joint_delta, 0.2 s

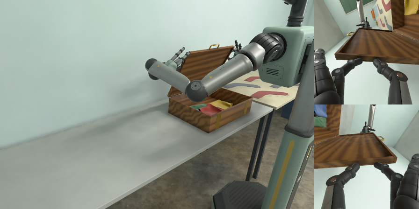R joints 28 51 -6 82 -81 53 0, 540 -265 389, 13 99 7, -43 0 91, 34, tips 0 -26 145, 23 102 129, 0 26 147, -23 103 129. L joints 28 52 -5 82 -81 52 0, 540 270 386, 14 -99 5, 42 2 -91, 25, tips 0 25 144, 23 -97 134, 0 -17 145, -23 -98 133. Torso joints 804. Base. Camera -362 1212 684, 70 -59 -41, -64 -77 2

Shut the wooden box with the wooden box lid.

R459506514533510513455503t500498501i500500499m500502501r500500500 L457501516533510519459509t500501501i500495495m500493502r500496496 B500500500
